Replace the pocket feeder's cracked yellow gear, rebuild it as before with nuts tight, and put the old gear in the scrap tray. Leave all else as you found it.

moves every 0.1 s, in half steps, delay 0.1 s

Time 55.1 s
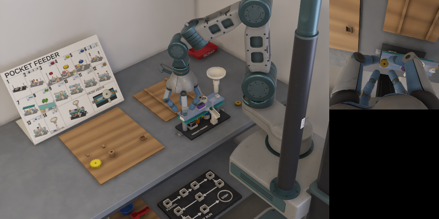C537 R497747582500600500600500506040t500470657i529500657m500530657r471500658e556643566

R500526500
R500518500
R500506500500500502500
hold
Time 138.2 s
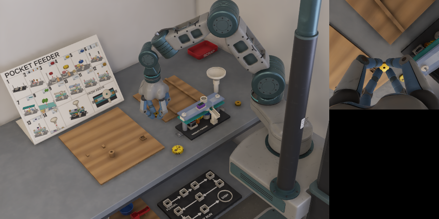C537 R472753587500600500560500420019t500482656i519500656m500519656r481500656e535654575

R589466486500466498500
R595486483500470498500
R587498485500476498500
R559512490500484498500
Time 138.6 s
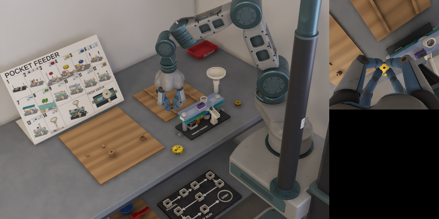C537 R486745584500600500575501434019t500482656i519500656m500519656r481500656e552647573

R533522493500490498500
R514516497
R504506499
R500500500498500500500
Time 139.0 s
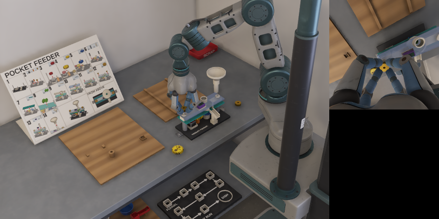C537 R497747582500600501582500442019t500482656i519500656m500519656r481500656e559646572

hold
hold
R500504500
R500508500
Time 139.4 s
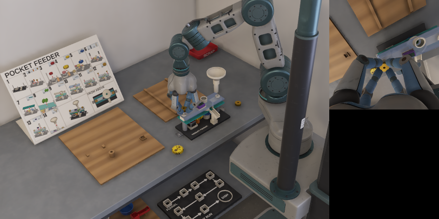C537 R497748582500600500582500443019t500482656i519500656m500519656r481500656e559646573

R500512500
R500512500
R500510500
R500506500
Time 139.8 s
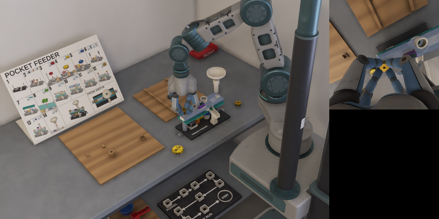C537 R497750582500600500582500442019t500482656i519500656m500519656r481500656e557646573

R500504500
hold
hold
R500502500500544500500
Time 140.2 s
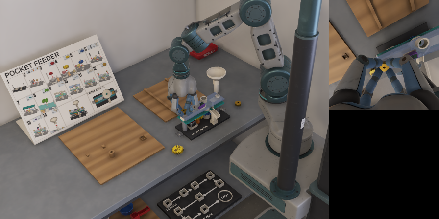C537 R497750582500600500582500442019t500482656i519500656m500519656r481500656e557646573

R500502500500590500500
R500502500500610500500
R500502500500612500500
R500502500500612500500
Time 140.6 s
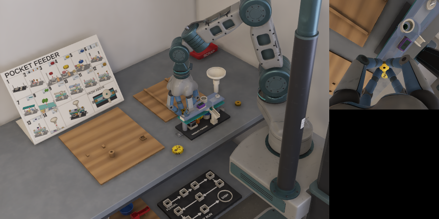C537 R497750582500600500534500406019t500482656i519500656m500519656r481500656e557646573

R500502500500612500500
R500502500500612500500
R500502500500612498500
R500502500500612498500
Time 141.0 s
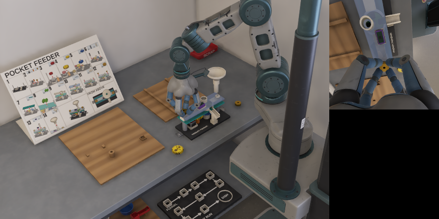C537 R497751582499600500464500407019t500482656i519500656m500519656r481500656e557645572

R500502500500612500500e498502502
R500502500500612500500
R500502500500610500500
R500502500500610500500i484500492m500483491r516500492
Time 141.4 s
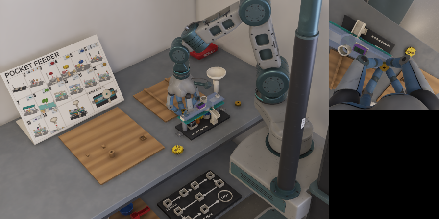C537 R497751582500600500407500463019t500482656i519500656m500519656r481500656e556645572

R500502500500610500500
R500502500498612500500
R498502500500612500500
R498502500500610500500
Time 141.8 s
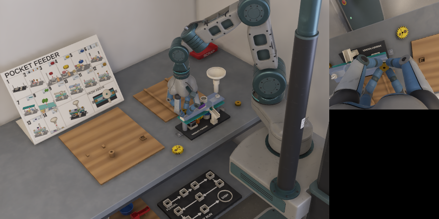C537 R497751582500600500414500551019t500482656i519500656m500519656r481500656e556645571

R500502500500610500500
R500502500500610500500
R498502500500610500500
R500502500500610500500
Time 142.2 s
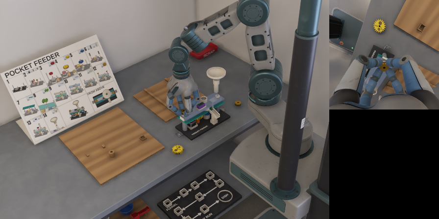C537 R497751582500600500468500595019t500481656i519500656m500519656r481500656e555644570

R500502500500612500500e500500500
R500502500500612500500
R500502500500610500500
R500502500502610500500
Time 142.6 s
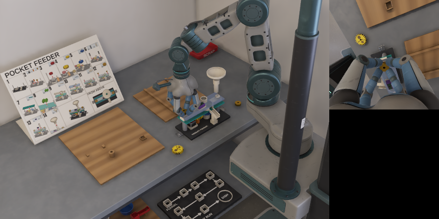C537 R497751582500600499555501583019t500481656i519500656m500519656r481500656e554644569

R500502500502610500500t500507497i488500495m500487494r512500495
R500502500500610500500t500502499i496500498m500496498r504500498
R500504500500604500500t500499500i501500500m500501500r499500500
R500504500500566500500t500497500i503500500m500503500r497500500
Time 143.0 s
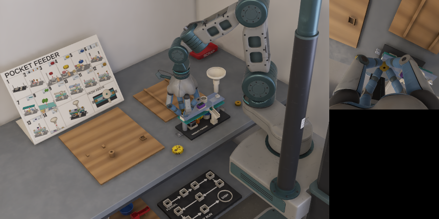C537 R497751582500600500598500518020t500481656i520500657m500520657r481500657e554643567

R500502500500524500500t500496500i504500500m500504500r496500500
hold
Rt500498500r497500500
R500500500t500498500i502500500m500502500r497500500
R500500500500476500500t500497501m500502501
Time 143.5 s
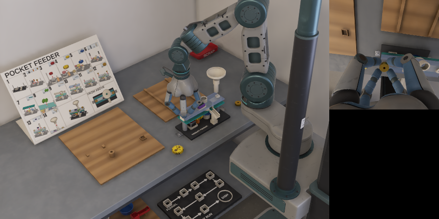C537 R497751582500600500600500498028t500477656i524500657m500524657r477500657e553643566

R500500500500432500500i502500501
R500500502500398500500r499500501
R500500502500388500500m500501500
R500500500500386500500
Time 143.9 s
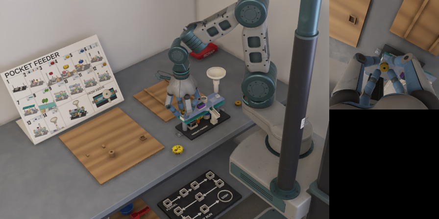C537 R497751582500600500595500530033t500474657i525500657m500526657r475500657e553643567

R500500500500386500500
R500500500500388500500
R500500500500388500500
R500500500500386500500
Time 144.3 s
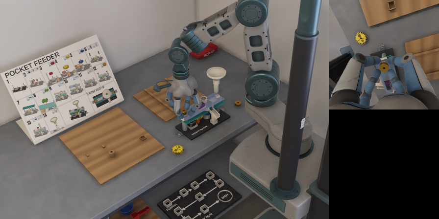C537 R497751582500600500542500591033t500474657i526500658m500526657r474500658e554644569

R500500500500386500500
R500500500498388500500
R500500500498388500500
R500500500500388500500
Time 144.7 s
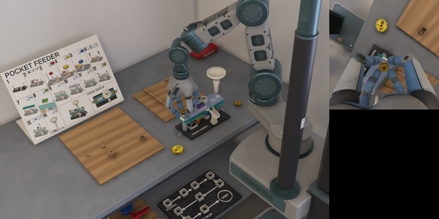C537 R497751582500600500452500587033t500474657i526500658m500526657r474500658e555644570

R500500500500386500500
R500500500500386500500
R500500500500388500500
R500500500500388500500
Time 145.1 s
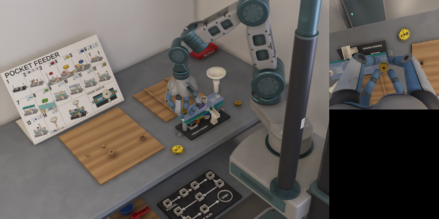C537 R497751582500600500403500523033t500474657i526500658m500526657r474500658e555645571

R500500500500386500500
R500500500500386500500
R500500500500388500500
R500500500500388500500
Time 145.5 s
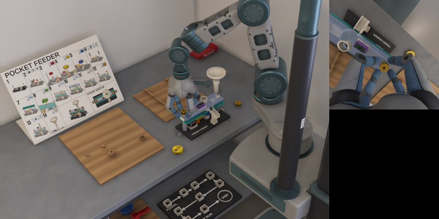C537 R497751582500600500418500443033t500474657i526500658m500526657r474500658e555645572

R500500500500386500500
R500498500500386500500
R502498500500388502500
R502500500500388502500
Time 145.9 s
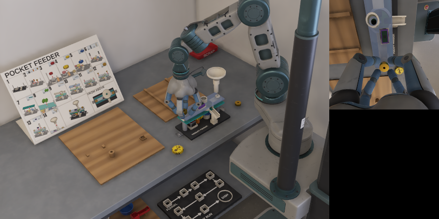C537 R497751582500600500487500401033t500474657i526500658m500526657r474500658e556646572

R500500500500386500500
R498500500500386500500t500505500i494500500m500495500r506500500
R500500500500388500500
R502500500500412502500t500505500i494500500r506500500
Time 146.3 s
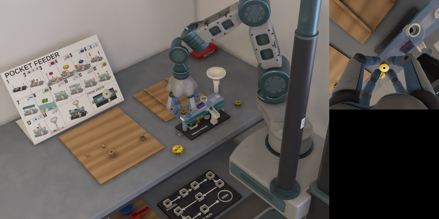C537 R497751582500600500564500423032t500475657i525500658m500526657r475500658e556646573

R500500500500456502500t500505500i495500500m500495500r505500500
Rt500501500i498500499m500499500r502500499
Rt500504498i492500496m500493497r508500496
Rt500508495i485500492m500487493r515500492
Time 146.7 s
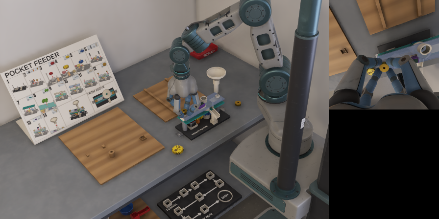C537 R497751582499600500589500455022t500480658i521500658m500521658r480500658e557646573

R500500500500508500500t500511494i481500490m500483491r519500490
R500500500500546500500
R500498500500588500500e502504502
R500498500500610500500r517500491
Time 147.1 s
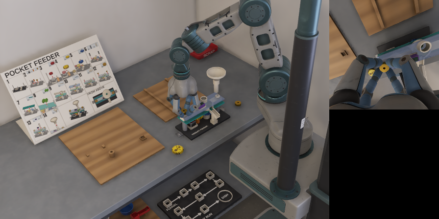C537 R497751582500600500582500443019t500481656i519500657m500519656r481500657e557646573

R500498500500614500500
R500498500500614500500
R500498500500612500500
R500498500500612500500
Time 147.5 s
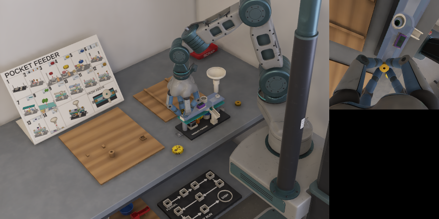C537 R497751582500600500515500401019t500481656i519500657m500519656r481500657e557646573

R500498500500614500500
R500498500500614500500
R500498500498614500500
R500500500498612500500
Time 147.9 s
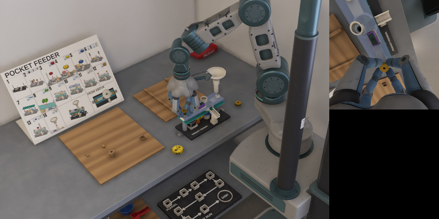C537 R497751582500600501437500423019t500481656i519500657m500519656r481500657e556645572

R500500500500612500500
R500498500500614498500
R500498500500614500500e498500502
R500500500500614500500
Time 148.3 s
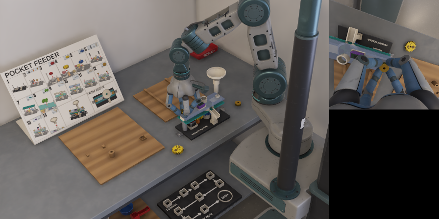C537 R497751582500600500401500484019t500481656i519500657m500519656r481500657e555645571

R500498500500614500500
R498500500500612500500
R500498500500612500500
R500498500500614502500
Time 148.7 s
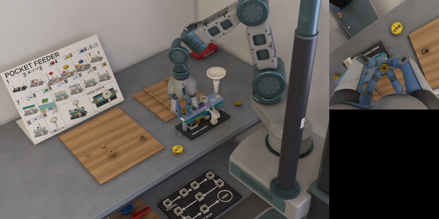C537 R497751582501600500422500563019t500481656i519500657m500519656r481500657e555645571

R500500500500614500500
R500498500500614500500
R500500500500612500500
R500500500500612502500
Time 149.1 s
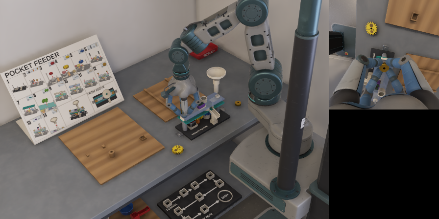C537 R497751582501600500504500600019t500481656i519500657m500519656r481500657e554644570

R500498500500614502500e502500498
R500500500500614500500
R500500500500612500500t500507497i486500493m500488494r513500493
R500500500500614500500t500502499i495500498m500496498r505500498
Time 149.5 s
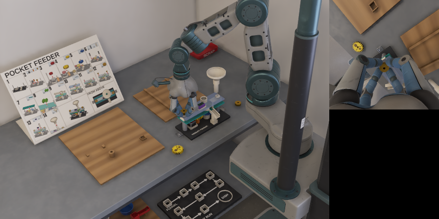C537 R497752582500600500577500564019t500481656i519500657m500519656r481500657e554644569

R500500500500606500500t500499500i501500500m500501500r499500500
R500500500500566500500t500497500i503500500m500503500r497500500
R500500500500524500500t500496500i504500500m500504500r496500500
R500500500500504500500
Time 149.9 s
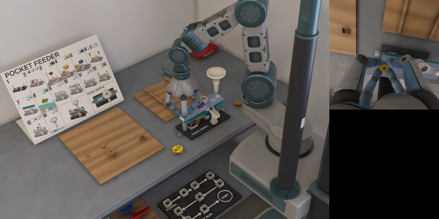C537 R497751582500600500600500500023t500479656i521500657m500521657r479500657e553643567

Ri504500500r496500500
Rt500498500m500502500
R500500500500474500500t500498501m500502501
R500500500500430500500t500498501
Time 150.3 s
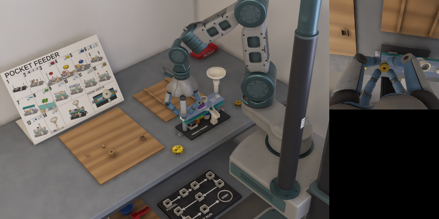C537 R497752582500600500600500500030t500476657i525500657m500525657r475500657e553643567

R500500500500400500500r499500500
R500500500500388500500m500501500
R500498500500386500500
R502498502500386500500
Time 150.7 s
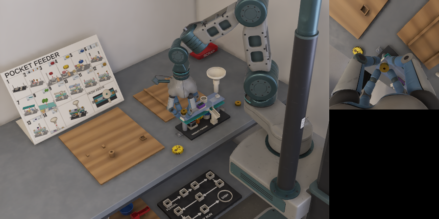C537 R497752582500600500582500558033t500474657i526500657m500526658r474500657e553644568

R502500500500388500500
R500500500500388500500
R498500500500386500500
R500500500500386500500
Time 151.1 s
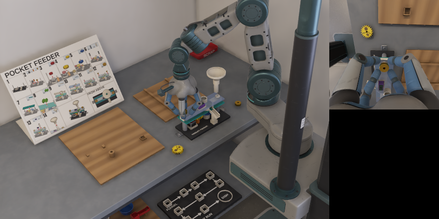C537 R497751582500600500512500599033t500474657i526500657m500526657r474500657e554644570

R500500500500388500500
R500500500500388500500
R500500500500388500500
R500500500500386500500
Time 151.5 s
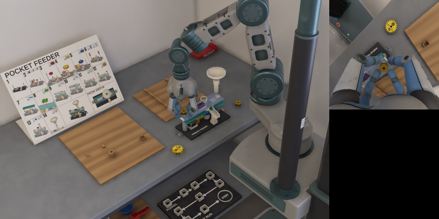C537 R497751582500600500427500568033t500474657i526500657m500527657r474500657e555644571

R500500500500386500500
R500500500500388500500
R500500500500388500500
R500500500500386500500
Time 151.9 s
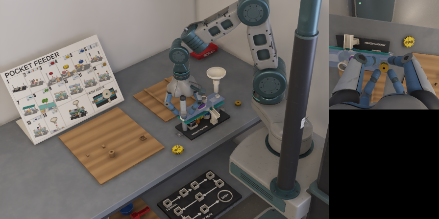C537 R497751582500600500400500492033t500474657i526500657m500527657r474500657e555645571

R500500500500386500500
R500500500500388500500
R500500500500388500500
R500500500500386500500
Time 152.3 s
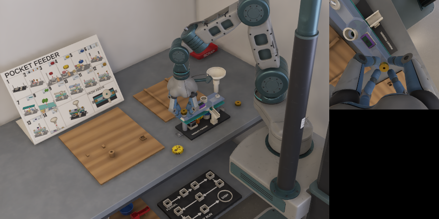C537 R497752582500600500439500421033t500474657i526500657m500527657r474500657e555645572

R500500500502386500500
R502498500502388500500e507506503
R502498500500388500500
R500500502500388500500
